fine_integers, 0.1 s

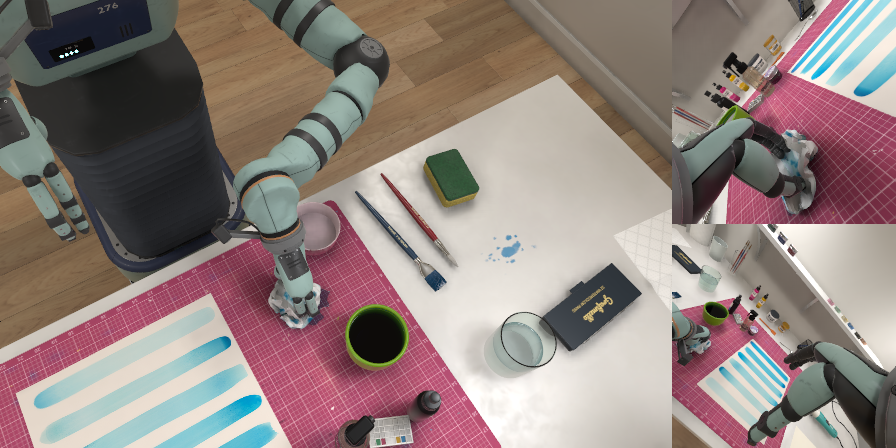R 527 -114 1091, 0 0 -100, 100 0 0, 81, tips 13 -10 103, 18 89 104, 3 90 105. L 646 88 766, 0 0 -100, -100 0 0, 35, tips 11 -15 105, 18 -62 105, 4 -62 105. Camera 899 -41 1579, -36 28 -89, 52 85 5
52696,-11402,109101,-22205,-22223,34,8060,1259,-1032,10331,1784,8896,10429,337,8961,10529,64599,8837,76594,-22227,22198,12,3475,1143,-1492,10468,1766,-6223,10516,357,-6231,10507

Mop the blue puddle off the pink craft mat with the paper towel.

52725,-11422,109076,-22205,-22224,24,8060,1258,-1031,10331,1785,8896,10429,337,8960,10529,65273,8109,76520,-22240,22208,4,3477,1204,-1482,10425,1777,-6255,10523,357,-6245,10510
